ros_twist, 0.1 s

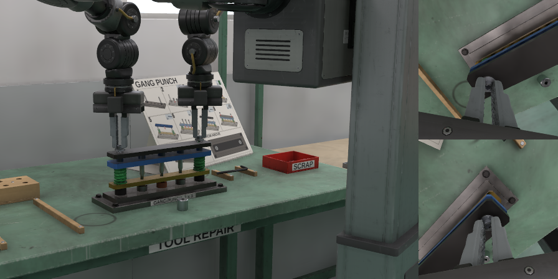R 424 -121 1011, 0 0 -100, -77 -63 0, 10. L 496 97 1011, 0 0 -100, -87 -49 0, 10. Base. Camera -500 1135 1293, 57 -80 -19, -81 -58 1

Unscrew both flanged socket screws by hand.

right_twist: {linear: {x: 0.000, y: 0.000, z: 0.000}, angular: {x: -0.02, y: -0.02, z: 1.64}}
right_gripper: {position: 0.000}
left_twist: {linear: {x: 0.000, y: 0.000, z: 0.000}, angular: {x: 0.03, y: 0.02, z: 1.65}}
left_gripper: {position: 0.000}
cmd_vel: {linear: {x: 0.000, y: 0.000}, angular: {z: 0.00}}
